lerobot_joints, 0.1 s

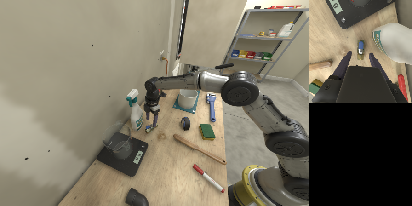R joints -37 43 5 64 4 68 -71, 444 355 85, -2 6 -100, 96 29 0, 56. Camera 79 470 555, 71 -26 -65, -35 -94 0
{"j1.pos": -37.2, "j2.pos": 42.8, "j3.pos": 4.5, "j4.pos": 63.5, "j5.pos": 3.7, "j6.pos": 67.8, "j7.pos": -70.8, "grip.pos": 70}

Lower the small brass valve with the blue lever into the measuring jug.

{"j1.pos": -37.4, "j2.pos": 44.0, "j3.pos": 4.7, "j4.pos": 62.8, "j5.pos": 2.7, "j6.pos": 67.9, "j7.pos": -73.7, "grip.pos": 70}
